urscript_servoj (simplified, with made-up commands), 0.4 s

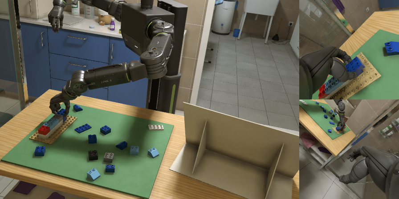R joints 107 77 -90 119 107 -66 -9, 438 -243 267, 0 0 -100, 61 79 0, 53, tips 13 6 104, 20 72 106, 6 72 105, -8 34 55, -18 33 50. L joints 82 56 -100 85 104 -38 -28, 577 253 51, 0 -1 -100, -68 73 -1, 26, tips 13 -18 104, 19 -57 105, 6 -57 105, -8 -36 47, -18 -35 43. Torso joints 706. Base. Camera 863 1365 742, -48 -74 -47, -86 50 9
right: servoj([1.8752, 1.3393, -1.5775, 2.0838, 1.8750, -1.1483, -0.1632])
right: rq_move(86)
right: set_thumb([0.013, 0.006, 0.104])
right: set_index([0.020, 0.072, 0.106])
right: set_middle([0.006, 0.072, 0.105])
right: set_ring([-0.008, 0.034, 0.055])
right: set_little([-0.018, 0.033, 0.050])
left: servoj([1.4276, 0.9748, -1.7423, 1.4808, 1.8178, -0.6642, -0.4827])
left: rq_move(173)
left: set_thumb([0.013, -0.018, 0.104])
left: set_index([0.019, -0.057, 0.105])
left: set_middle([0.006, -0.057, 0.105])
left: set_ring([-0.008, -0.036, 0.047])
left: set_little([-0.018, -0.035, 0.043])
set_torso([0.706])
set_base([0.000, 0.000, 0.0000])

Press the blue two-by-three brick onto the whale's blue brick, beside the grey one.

right: servoj([1.8770, 1.3400, -1.5763, 2.0859, 1.8754, -1.1498, -0.1612])
right: rq_move(87)
right: set_little([-0.017, 0.033, 0.050])
left: servoj([1.4342, 0.9780, -1.7471, 1.4875, 1.8172, -0.6672, -0.4783])
left: rq_move(178)
left: set_index([0.020, -0.057, 0.105])
left: set_ring([-0.008, -0.035, 0.048])
set_base([0.000, 0.000, -0.0004])
